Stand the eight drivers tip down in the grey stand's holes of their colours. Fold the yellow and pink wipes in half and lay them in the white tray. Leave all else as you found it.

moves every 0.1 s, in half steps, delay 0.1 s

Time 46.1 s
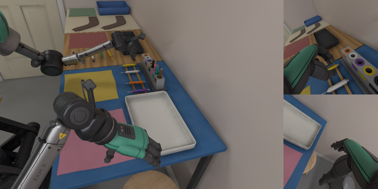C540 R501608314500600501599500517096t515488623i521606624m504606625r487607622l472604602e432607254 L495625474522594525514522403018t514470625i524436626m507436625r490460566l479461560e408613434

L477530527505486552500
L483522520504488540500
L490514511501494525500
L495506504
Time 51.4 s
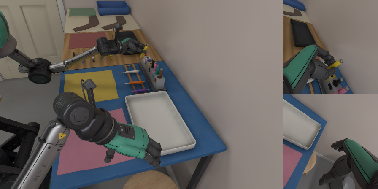C540 R501608314500600501599500517096t515488623i521606624m504606625r487607622l472604602e432607254 L511606462595530505505501400008t515466624i524443626m507442625r490458558l478459553e388626428

L542508510500514457500e508506480
L529506508500510473500
L514504503499504488500
hold
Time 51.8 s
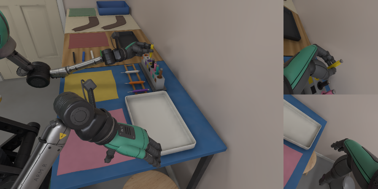C540 R501608314500600501599500517096t515488623i521606624m504606625r487607622l472604602e432607254 L519606463600504496496500400008t515466624i524443626m507442625r490458558l478459553e390627424

L500500500
hold
L499504502
L499512502
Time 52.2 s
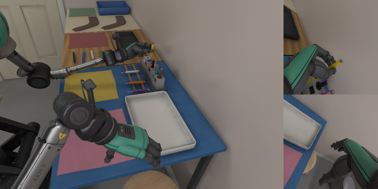C540 R501608314500600501599500517096t515488623i521606624m504606625r487607622l472604602e432607254 L519606463600504497497500400008t515466624i524443626m507442625r490458558l478459553e390627424

L498524499497500501500
L497534501
L497540501497500501500
L497542501e497506485
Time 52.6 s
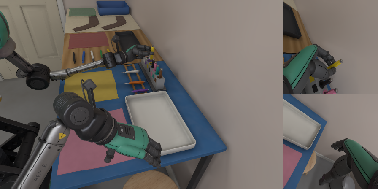C540 R501608314500600501599500517096t515488623i521606624m504606625r487607622l472604602e432607254 L519612463600504496496499400008t515466624i524443626m507442625r490458558l478459553e389628421

L498538499498500499500e497506485
L498536499e499504484
L500528500
L500520500
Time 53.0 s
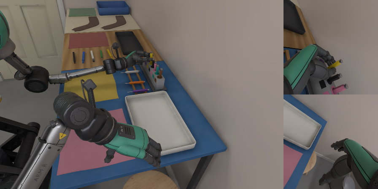C540 R501608314500600501599500517096t515488623i521606624m504606625r487607622l472604602e432607254 L518620463600504496496498400008t515466624i524443626m507442626r490458558l478459553e389629418

L498514499
hold
hold
hold
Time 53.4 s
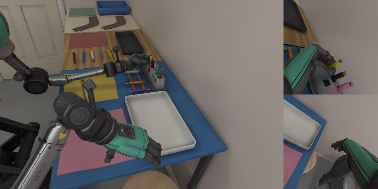C540 R501608314500600501599500517096t515488623i521606624m504606625r487607622l472604602e432607254 L519623463600504496496498400008t515465624i524443626m507442626r490458558l478459553e389629417

Lt500496499i500503499m500502499
Lt499500500i500501500m500501500
Lt500501500i500499500m500499500
Lt500502500i499498500m500498500
Lt500502500i499497500m500498500
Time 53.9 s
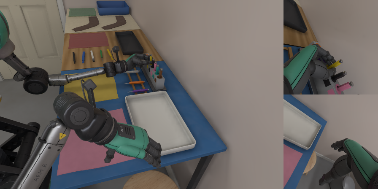C540 R501608314500600501599500517096t515488623i521606624m504606625r487607622l472604602e432607254 L518623463600504496496498400011t514467625i524442626m507440626r490458558l478459553e389629417

Lt500503500i500497500m500497500
Li500494500m500496500r500500502l500501502
Li500496499m500497499r500502503l500502503
Li500498499r500503504l500501502
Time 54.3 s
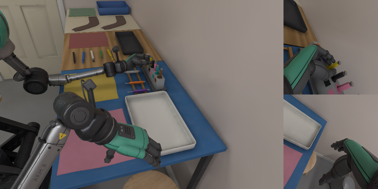C540 R501608314500600501599500517096t515488623i521606624m504606625r487607622l472604602e432607254 L518623463600504496496498400018t514470625i523437626m507437626r490459559l478459554e389629417

Lt501500500r500502503l500500502
L495494502500498504500m499500500r500500502l500500502
L483486503501498512500r500500502
L473478495502498523500m500501500r500500502l500500502
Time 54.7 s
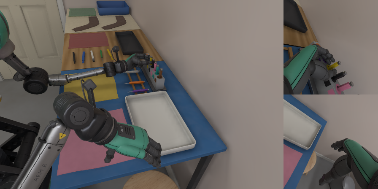C540 R501608314500600501599500517096t515488623i521606624m504606625r487607622l472604602e432607254 L518622464600506497497497400019t515470625i524436625m506436625r490461563l478460557e388629419

L469476482499496538500r500500502
L474476464499494549500e498486544
L484484449500494556500r500499502l501501502e527484525
L493488440498494560500r500499501e554482505
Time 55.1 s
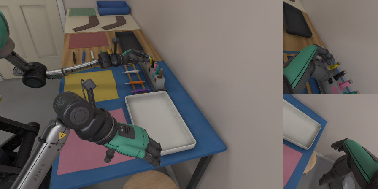C540 R501608314500600501599500517096t515488623i521606624m504606625r487607622l472604602e432607254 L511618459594534501502497400018t515470625i524436625m507437625r490461565l478460558e387627428

L497486440498494560500
L497488440500494561500
L499494441500494561500
L500504444498494560500
